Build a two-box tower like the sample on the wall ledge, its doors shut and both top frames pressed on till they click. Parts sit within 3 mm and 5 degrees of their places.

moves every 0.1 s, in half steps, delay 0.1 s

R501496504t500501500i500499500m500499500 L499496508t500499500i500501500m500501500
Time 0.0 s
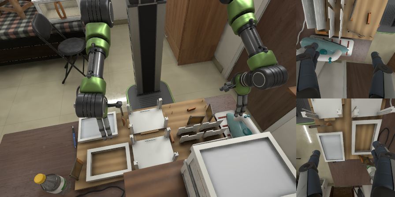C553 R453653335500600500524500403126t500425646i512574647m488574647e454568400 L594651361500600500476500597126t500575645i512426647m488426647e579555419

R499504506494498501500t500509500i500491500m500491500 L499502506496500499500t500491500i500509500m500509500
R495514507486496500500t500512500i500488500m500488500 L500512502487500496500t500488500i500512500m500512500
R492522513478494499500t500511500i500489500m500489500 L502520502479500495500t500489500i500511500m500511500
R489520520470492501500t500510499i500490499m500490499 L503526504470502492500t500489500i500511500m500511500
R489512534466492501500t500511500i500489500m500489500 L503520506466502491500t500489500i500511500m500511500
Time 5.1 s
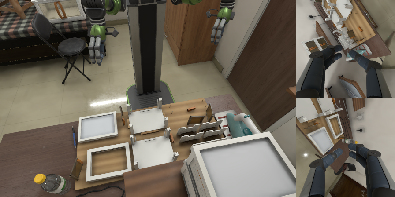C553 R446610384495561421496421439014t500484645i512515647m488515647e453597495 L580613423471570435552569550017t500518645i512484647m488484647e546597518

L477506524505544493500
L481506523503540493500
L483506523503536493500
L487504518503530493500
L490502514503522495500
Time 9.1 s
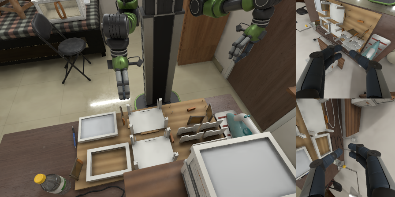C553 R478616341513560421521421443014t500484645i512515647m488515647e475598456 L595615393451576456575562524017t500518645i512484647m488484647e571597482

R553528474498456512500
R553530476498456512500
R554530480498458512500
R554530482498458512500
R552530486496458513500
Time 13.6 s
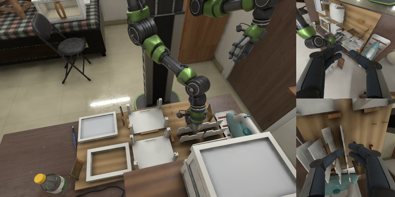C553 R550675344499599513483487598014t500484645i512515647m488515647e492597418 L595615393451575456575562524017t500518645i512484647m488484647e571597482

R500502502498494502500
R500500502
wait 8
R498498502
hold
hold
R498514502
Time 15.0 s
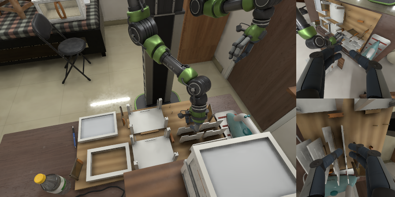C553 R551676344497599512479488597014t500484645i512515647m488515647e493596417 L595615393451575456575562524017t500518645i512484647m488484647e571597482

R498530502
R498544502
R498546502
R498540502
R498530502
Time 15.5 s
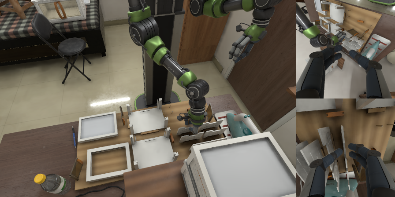C553 R551682345497599512479488597014t500484645i512515647m488515647e494596416 L595615393451575456575562524017t500518645i512484647m488484647e571597482

R498518502
hold
hold
Rt500503500i500496500m500496500
Rt500504500i500495500m500495500
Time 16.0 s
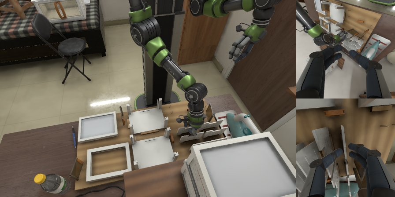C553 R551687345497599512479488597014t500484645i512515647m488515647e495595414 L595615393451575456575562524017t500518645i512484647m488484647e571597482

Ri500495500m500495500
Rt500504501i500494500m500494500
Rt500504501i500495500m500495500
Rt500505500i500494500m500494500
Rt500502499i500499499m500499499
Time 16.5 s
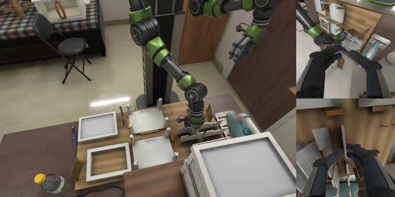C553 R551687345497599512479488597002t500489646i512508647m488508647e495595414 L595615393451575456575562524017t500518645i512484647m488484647e571597482

Rt500514492i500489494m500489494
Rt500526483i500479488m500479488
Rt500533476i500473483m500473483
Rt500532478i500473484m500473484
Rt500530479
R500494500
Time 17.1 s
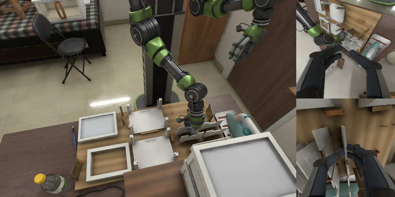C553 R551687345497599512479488597000t500492644i512507646m488507646e495595414 L595615393451575456575562524017t500518645i512484647m488484647e571597482

R500474500
R498452502
R495444507502504500500
R488448514504512499500
R481462521508524499500
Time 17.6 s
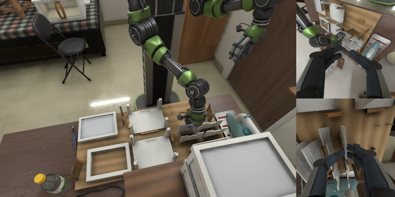C553 R550679345498599512481487597000t500492644i512507646m488507646e493596417 L595615393451575456575562524017t500518645i512484647m488484647e571597482

R474476528510534498500
R470484531512540498500
R468486531510542498500
R468486531510542498500
R470486531508544499500
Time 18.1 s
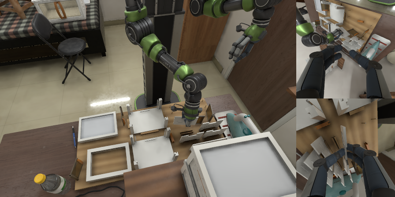C553 R545674351504598519507480598000t500492644i512507646m488507646e489598421 L595615393451575456575562524017t500518645i512484647m488484647e571597482

R470486531508544501500
R472484529506544501500
R470482527506542501500
R472482527504542501500
R471482525504544501500
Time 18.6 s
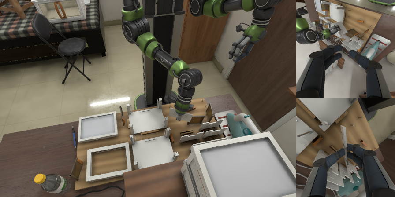C553 R539671357511597522539476589000t500492644i512507646m488507646e485599426 L595615393451575456575562524017t500518645i512484647m488484647e571597482

R469482525502544502500
R469480523501544504500
R467480523501544504500
R469480521501544504500
R467480521501544504500t500529480i500473483m500472483
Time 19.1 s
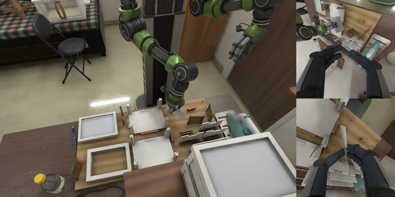C553 R532667362516597518567476570000t500492644i512507646m488507646e481600430 L595615393451575456575562524017t500518645i512484647m488484647e571597482

R467478519499544504500
R467478521497544505500
R465478522497542505500
R465478520497542507500
R467478519497540507500
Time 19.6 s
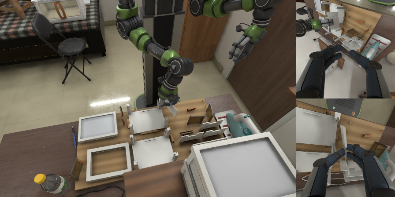C553 R525662366518598511587479544000t500492644i512506646m488506646e477600435 L595615393451575456575562524017t500518645i512484647m488484647e571597482

R470480517497536507500
R476484514497528505500
R481488509499520504500
R487492506498512502500
R493494505498508502500
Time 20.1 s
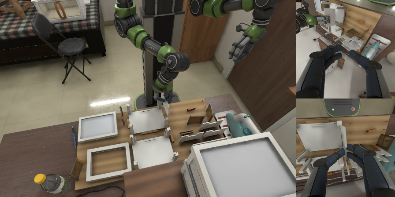C553 R519659369516599504596483523000t500492644i512506646m488506646e474600438 L595615393451575456575562524017t500518645i512484647m488484647e571597482

hold
hold
hold
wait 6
R500508500
R502518500498500502500t500529482
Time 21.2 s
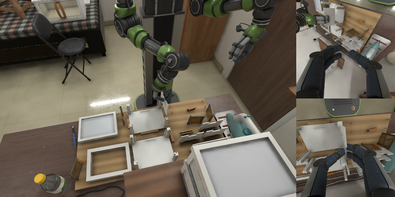C553 R519658369515599503596484521000t500492644i512506646m488506646e474600439 L595615393451576456575562524017t500518645i512484647m488484647e571597482

R502522500
R502520502
R500514502
R500512502
R500508502
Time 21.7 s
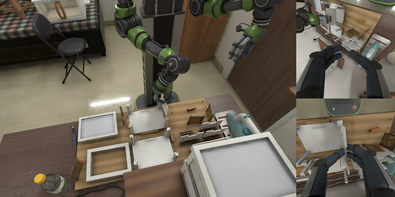C553 R519663369514599503597485521000t500492644i512506646m488506646e474600438 L595615393451576456575562524017t500518645i512484647m488484647e571597482

hold
hold
hold
R498522502
R498546502
R498568502
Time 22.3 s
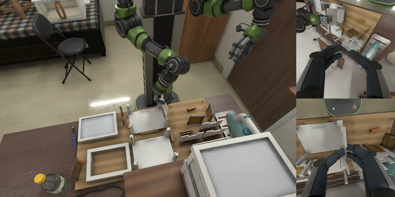C553 R519665369514599503597485521000t500492644i512506646m488506646e474600438 L595615393451576456575562524017t500518645i512484647m488484647e571597482

R500576502500502500500
R500574502
R498562502
R498544502
R498528502
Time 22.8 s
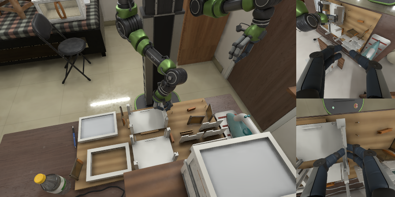C553 R519680369514599503597485520000t500492644i512506646m488506646e476600436 L595615393451576456575562524017t500518645i512484647m488484647e571597482

R500514502
Rt500523487i500478488m500478487
Rt500508497i500492497m500492497
Rt500499500i500501500m500501500
Rt500498500i500502500m500502500
Rt500497500i500503500m500503500
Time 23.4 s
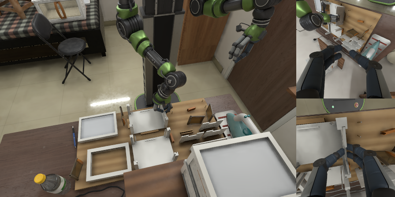C553 R519684369514599503597485520001t500490645i512508646m488508646e477600435 L595615393451575456575562524017t500518645i512484647m488484647e571597482

Ri500503500m500503500
Rt500498500
Ri500503500m500503500
Rt500498500i500503500m500503500
Rt500498501
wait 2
R498476502t500499500i500501500m500501500
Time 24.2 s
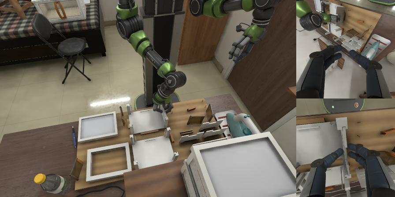C553 R519684369514599503597485520010t500486645i512513646m488513646e477600435 L595615393451575456575562524017t500518645i512484647m488484647e571597482

R498454500t500497500i500503500m500503500
R491436497
R481436493502500502500
R449454484509498505500
R417480472513498508500
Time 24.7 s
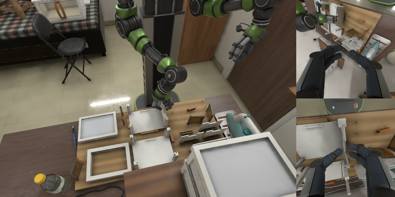C553 R518675368514599503597486520016t500483645i512516646m488516646e475600437 L595615393451575456575562524017t500518645i512484647m488484647e571597482

R392500468517500507500
R382510470517500507500
R379514478519500507500
R379514486519498507500
R376512497519498507500
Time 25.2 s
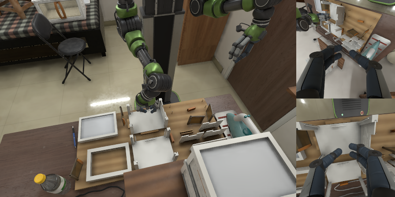C553 R496674362509598516597488519017t500483645i512516646m488516646e476600435 L595615393451575456575562524017t500518645i512484647m488484647e571597482

R377510505521500507500
R386508511519500505500
R399506514517500505500
R421504514513498504500
R443504513510498502500
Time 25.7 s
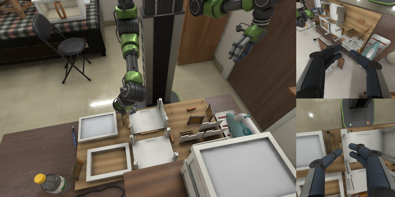C553 R470676363506595531598488518017t500483645i512516646m488516646e475600432 L595615393451575456575562524017t500518645i512484647m488484647e571597482

R465502509
R479500507504500501500
R489500506
hold
hold
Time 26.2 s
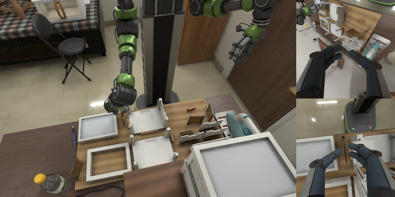C553 R461676364505593536598488518017t500483645i512516646m488516646e475600431 L595615393451576456575562524017t500518645i512484647m488484647e571597482

R500498502
hold
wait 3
R500520502
R500538502
R500546502
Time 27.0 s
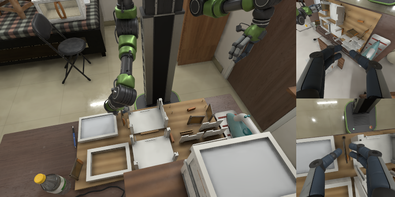C553 R461678365505593536598488518017t500483645i512516646m488516646e475600431 L595615393451576456575562524017t500518645i512484647m488484647e571597482

R502538502
R502524500
hold
hold
Rt500504500i500496500m500496500
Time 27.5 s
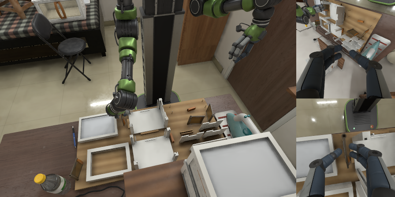C553 R462685364505593536598488518017t500483645i512516646m488516646e475600428 L595615393451576456575562524017t500518645i512484647m488484647e571597482

Rt500505500m500495500
Rt500505500i500495500
Rt500505500i500495500m500495500
Rt500505500i500495500m500495500
Rt500505500i500495500m500495500
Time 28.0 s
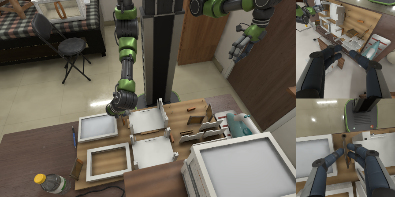C553 R462685364505593536598488518005t500489645i512511647m488511647e475600428 L595615393451576456575562524017t500518645i512484647m488484647e571597482

Rt500505500i500495500m500495500
Rt500501500i500499500m500499500
Rt500513493i500490495m500490495
Rt500525484i500480489m500480489
Rt500533476i500473484m500473484
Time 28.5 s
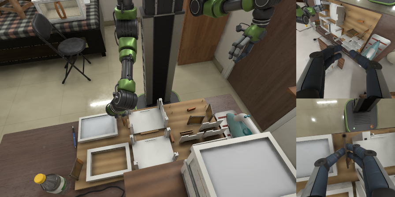C553 R462685364505593536598488518000t500493645i512507646m488507646e475600428 L595615393451576456575562524017t500518645i512484647m488484647e571597482

Rt500531477
Rt500530478m500473484
Rt500530479i500473484
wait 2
R498470500
R497440496
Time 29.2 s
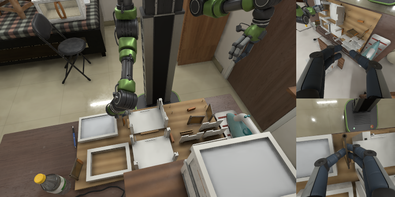C553 R462685364505593536598488518000t500495644i512507646m488507646e475600428 L595615393451576456575562524017t500518645i512484647m488484647e571597482

R497408494500500502500
R497388494
R502378500500498500500
R507378509502492498500
R515404518501480496500
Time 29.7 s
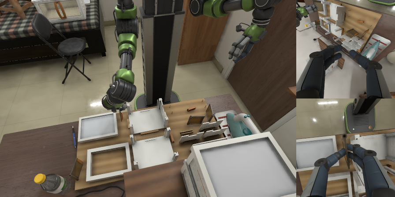C553 R461666363504593535598489518000t500495644i512507646m488507646e475600432 L595615393451576456575562524017t500518645i512484647m488484647e571597482

R522436523503468493500
R526472524503460493500
R527494520503458493500
R525506518501456496500
R525510516501456496500
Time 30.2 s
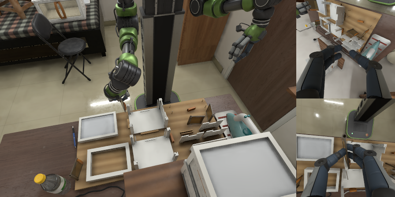C553 R466653367499593537591485540000t500495644i512507646m488507646e475600439 L595615393451576456575562524017t500518645i512484647m488484647e571597482

R523510519501456496500t500529480m500473483
R523510517501458496500
R521508517501458496500
R521508517501458496500
R521506517502456498500
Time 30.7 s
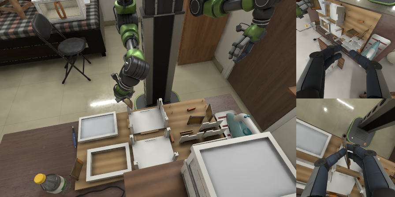C553 R471655370489592537572482567000t500495644i512507646m488507646e473600447 L595615393451576456575562524017t500518645i512484647m488484647e571597482

R521506515500456498500
R521506515500458498500
R521504515498458498500
R521504515498456498500
R518502513498456498500
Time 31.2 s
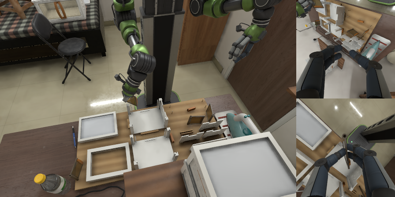C553 R475656374479592532546481587000t500495644i512507646m488507646e470599454 L595615393451576456575562524017t500518645i512484647m488484647e571597482

R518502513498456500500
R518500513498458500500
R520500513498458500500
R520500511496458501500
R520498509496460501500
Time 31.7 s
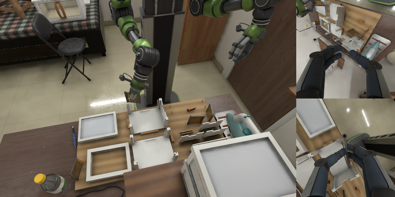C553 R479657376470593522514482597000t500495644i512507646m488507646e465597460 L595615393451576456575562524017t500518645i512484647m488484647e571597482

R516498510496462501500
R513496506496470501500t500529481i500472483
R509498507498478500500
R507498503498486500500
R505500503
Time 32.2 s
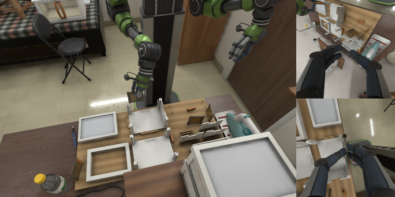C553 R482656377465593511490485598000t500494644i512507646m488507646e460595465 L595615393451575456575562524017t500518645i512484647m488484647e571597482

R502500502500496500500
hold
hold
hold
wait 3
R500508502
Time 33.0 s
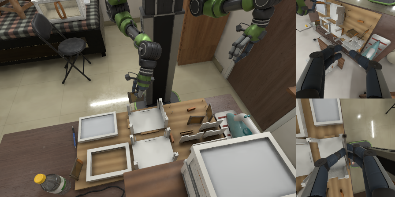C553 R483657377464593509485485598000t500494644i512507646m488506646e460595465 L595615393451576456575562524017t500518645i512484647m488484647e571597482

R502516502498498502500
R502520502
R500518500
R500514500
R500514502
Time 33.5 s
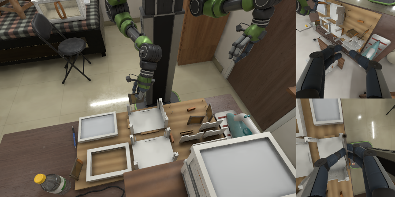C553 R483660377463593508484485598000t500494644i512507646m488506646e459595465 L595615393451576456575562524017t500518645i512484647m488484647e571597482

hold
hold
hold
R500522500
R500546500
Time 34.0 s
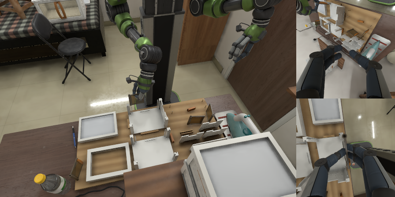C553 R484662377463593508484485598000t500494644i512507646m488506646e459595465 L595615393451576456575562524017t500518645i512484647m488484647e571597482

R498570502
R500578500
R500574500
R500562500
R500544502t500528481i500472482m500472483
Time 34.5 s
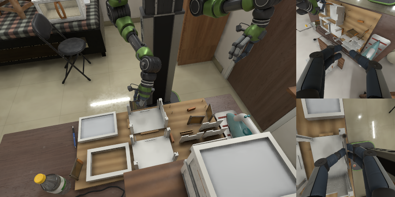C553 R484675377463592508484485598000t500494644i512507646m488506646e461596462 L595615393451576456575562524017t500518645i512484647m488484647e571597482

R500528502
R500514502
Rt500522487i500478488m500479488
Rt500508497i500492497m500492497
Rt500499500i500501500m500501500
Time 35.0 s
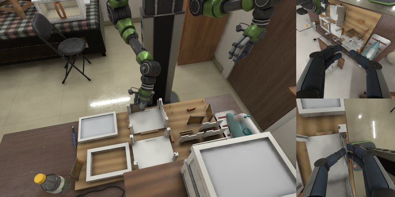C553 R484682377463593508484485598000t500494644i512506646m488506646e462597460 L595615393451576456575562524017t500518645i512484647m488484647e571597482

Rt500498500i500502500m500502500
Rt500497499i500503499m500503499
Rt500497499i500504499m500504499
Rt500497500i500503500m500503500
Ri500503501m500503501
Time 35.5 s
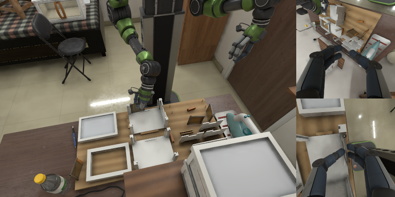C553 R484682377463593508484485598004t500490644i512511645m488511645e462597460 L595615393451576456575562524017t500518645i512484647m488484647e571597482

Rt500497501i500502501m500502501
Rt500497501
Rm500502500
Rt500498501i500501500
Rm500501500
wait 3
R500500500
hold
hold
R500478500t500498500i500502500m500502500 L499518494508506497500
R498456498500504498500 L498538486515512494500
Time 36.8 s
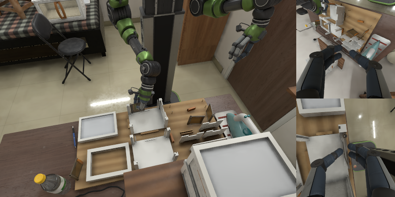C553 R484682377463593508484485598011t500485646i512514646m488514646e462597460 L595615393451576456575562524017t500518645i512484647m488484647e571597482

R493448495501516494500 L496558476523518488500
R486454488503528491500 L494570473526522486500
R481462485502536488500 L491572471528524482500
R479464481502540486500 L487568470528524482500
R477466481502542486500 L484562472527524480500
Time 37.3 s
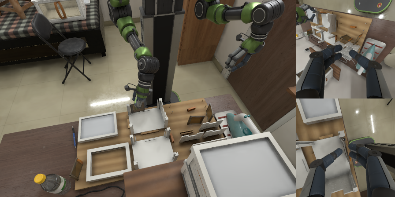C553 R482673376468594512494485599015t500483646i512515646m488516646e464597462 L594626389453584473581553523017t500518645i512484647m488484647e577599475

R475464484502542486500 L482558472527526480500
R473462484502542486500 L480552473525526478500
R471460484502542484500 L478548475525526478500
R471458484502542484500 L474542476523526478500
R470458486502542484500 L472538476523526478500
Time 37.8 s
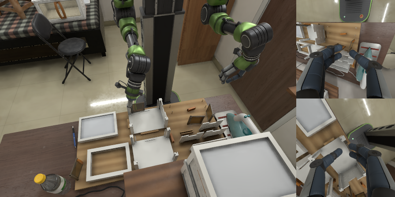C553 R477665372487597522527482595015t500483646i512515646m488516646e470598460 L591641383466594502593534514017t500518645i512484647m488484647e582600463

R470454486500540484500 L471538472523526476500
R468454487500540484500 L471544470523524476500
R466452489500540484500 L476564463521520479500
R464450489499542482500 L481586458518514483500
R462448490497542482500 L492602461515506490500
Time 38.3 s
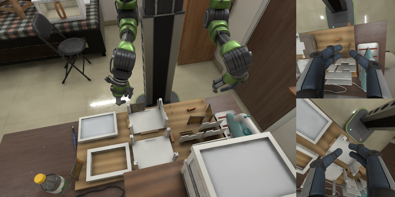C553 R470655368507597523552476582015t500483646i512515646m488516646e474599456 L585651376485596525599515500017t500518645i512484647m488484647e582600449

R460446492497540482500 L499604468510498496500
R459444494497540482500 L503592481508496499500
R457442497497540482500 L505574491504494501500
R455440499497540482500 L504550497
R454438503497540482500 L502528500500496500500
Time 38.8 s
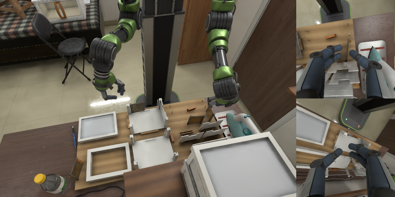C553 R462643366528595515572469562015t500483646i512515646m488516646e478599451 L584672370489593534599511500017t500518645i512484647m488484647e580597434

R450436506495540483500 L502512502
R449434508493538483500 L500504502500500500500
R451436512493536483500
R455440513496532484500
R466452513496526486500
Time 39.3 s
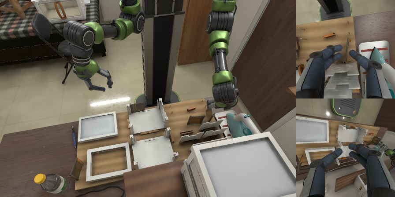C553 R451629366543590501582460540015t500483646i512515646m488516646e479600446 L585676370489593534599511502017t500518645i512484647m488484647e580596432

R476464512496518490500
R485478508
R495490505500504498500
R498496502500502500500
hold
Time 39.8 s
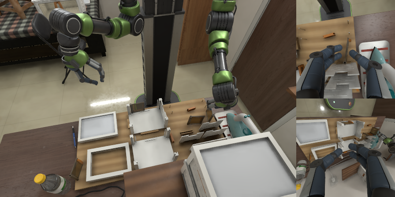C553 R446622368549587492584455530015t500483646i512515646m488516646e478600442 L585676370489593534599511502017t500518645i512484647m488484647e580596432

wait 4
L502498502
hold
hold
hold
L500520502
L500540502
L502548502
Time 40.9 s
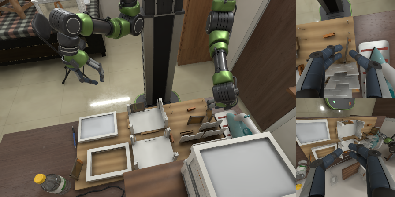C553 R446622367549587492584455530015t500483646i512515646m488516646e478600442 L585677369489593534599511502017t500518645i512484647m488484647e580596432

L502540502
L502524502
hold
hold
L501500504t500496500i500504500m500504500
